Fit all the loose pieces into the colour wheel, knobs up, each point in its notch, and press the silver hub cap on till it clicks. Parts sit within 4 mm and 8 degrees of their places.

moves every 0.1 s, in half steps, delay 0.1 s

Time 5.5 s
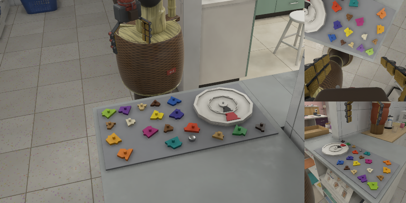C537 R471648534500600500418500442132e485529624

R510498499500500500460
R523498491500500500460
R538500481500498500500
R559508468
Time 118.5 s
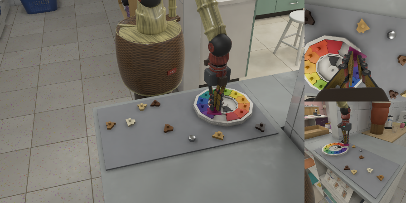C537 R554709512499600500406499465010e522565579

R523518505502510498500
R504524501
R498520500
R496514502
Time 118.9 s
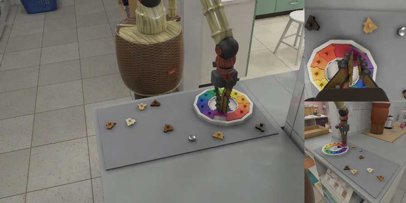C537 R560713513500600501404500472010e526568578

R498504502
R498500502498500500500
hold
hold
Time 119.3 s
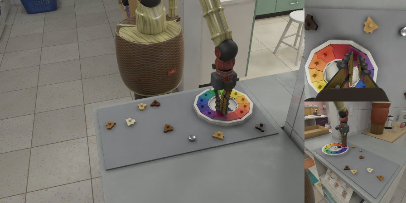C537 R559715513500600500404500472010e526569577

hold
hold
R498496500
R496496499
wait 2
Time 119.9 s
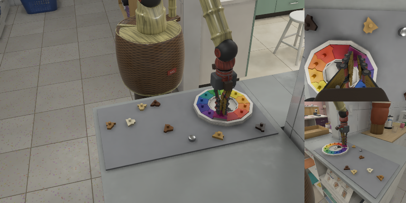C537 R559715513500600500404500472010e526569577

hold
R498498502
R498500502500502500500
R498502502
R498504502
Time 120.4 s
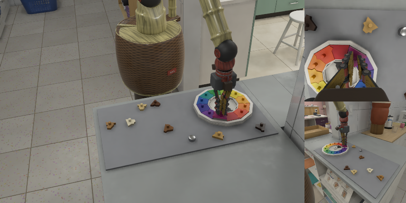C537 R559715513500600500404500473010e526569577

R498506502
R498506502
R500506502
R500506502
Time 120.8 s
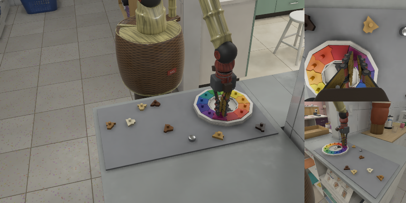C537 R559717513500600500404500473010e526570576

R498506500
R498506500
R498504502
R498500502
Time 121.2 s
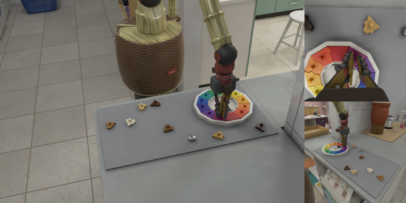C537 R559719513500600500404500473010e527572576

hold
hold
R498498502500500500514
R498498502500500500512
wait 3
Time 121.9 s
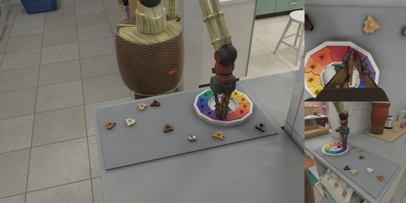C537 R559719513500600500404500473010e527572576

hold
hold
hold
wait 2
R498488500
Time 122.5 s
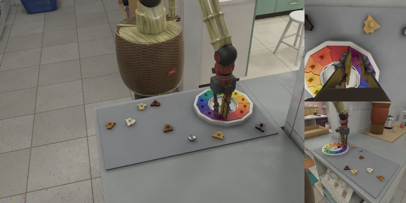C537 R559719513500600500404500473022e527572576

R500480500
R504466499
R514456498500498500500
R539460487
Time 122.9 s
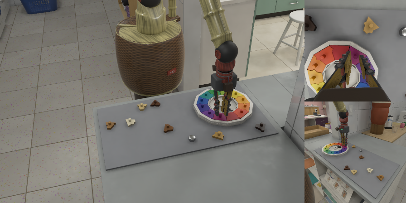C537 R560715512500600500404500472022e527570577

R568474477500496500500
R599490467500494500500
R620496461500492500500
R620500461500492500500
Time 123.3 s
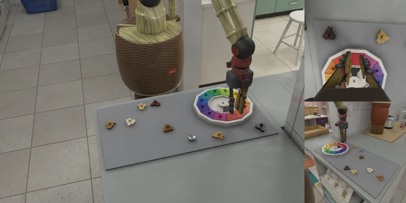C537 R576710506499600500405499469022e533573576

R608500464500492498500
R578506476
R547512486
R519516494498498498500
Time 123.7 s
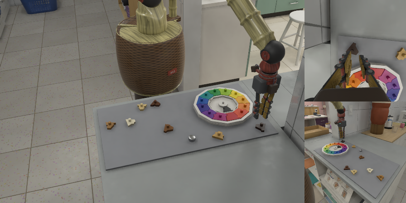C537 R598712499499600501406499465022e545585572

R506516497
R500510498
R496506501500500498500
hold
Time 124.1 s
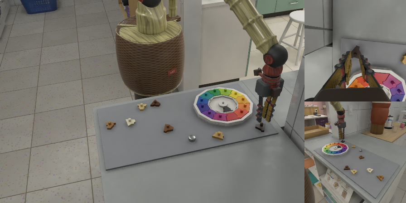C537 R600716499499600500407499464022e547590571

hold
hold
hold
R498502500
R498510500
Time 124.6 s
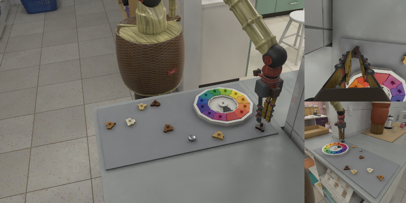C537 R599716499500600500407500464022e547590571

R496520501
R496524501500500500485
R496520501
R496512502
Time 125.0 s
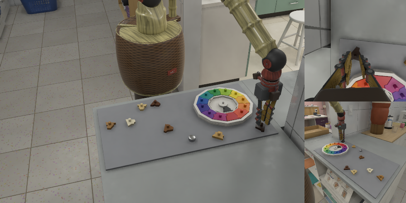C537 R599720499500600500407500464022e547593570

hold
hold
R498496500
hold
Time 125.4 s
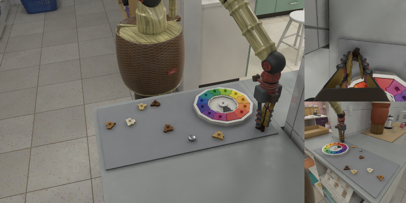C537 R599722499500600500407500464013e548594570

hold
hold
R498486500500500498496
R496472501
